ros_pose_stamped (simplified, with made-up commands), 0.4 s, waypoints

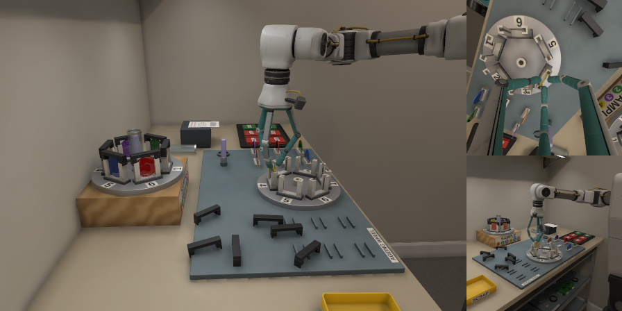R 564 -189 93, 0 -1 -100, 100 4 0, 16, tips 0 -14 199, 12 8 199, -13 7 199. Base. Camera 679 570 414, -2 -93 -37, -100 2 0
pose: {position: {x: 0.5644, y: -0.1891, z: 0.0934}, orientation: {x: 0.692, y: 0.722, z: -0.002, w: 0.002}}
gripper: {position: 0.0163}
thumb: {thumb_x: 0.0000, thumb_y: -0.0144, thumb_z: 0.1991}
index: {index_x: 0.0122, index_y: 0.0078, index_z: 0.1993}
middle: {middle_x: -0.0127, middle_y: 0.0075, middle_z: 0.1994}
base: {forward: 0.0000, left: 0.0000, turn_left: 0.000}

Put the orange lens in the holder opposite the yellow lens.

pose: {position: {x: 0.5705, y: -0.2280, z: 0.1348}, orientation: {x: 0.692, y: 0.722, z: -0.002, w: 0.002}}
gripper: {position: 0.0196}
thumb: {thumb_x: 0.0000, thumb_y: -0.0164, thumb_z: 0.1991}
index: {index_x: 0.0142, index_y: 0.0078, index_z: 0.1993}
middle: {middle_x: -0.0137, middle_y: 0.0085, middle_z: 0.1994}
base: {forward: 0.0001, left: 0.0000, turn_left: 0.000}
